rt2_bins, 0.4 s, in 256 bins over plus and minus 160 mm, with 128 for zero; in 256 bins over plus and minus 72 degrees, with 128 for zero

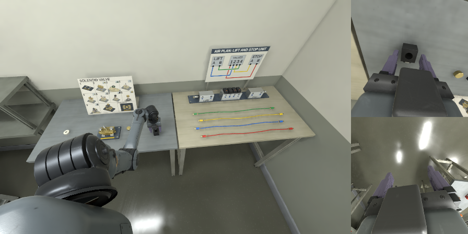R 330 -457 262, 0 0 -100, 0 -100 0, 94. L 277 629 48, 0 0 -100, -95 30 0, 58. Base. Head 66 52. Camera 191 69 899, 25 57 -78, 91 -41 0

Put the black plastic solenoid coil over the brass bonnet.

0 128 128 128 128 128 128 0 129 128 117 128 128 129 97 128 128 128 128 128
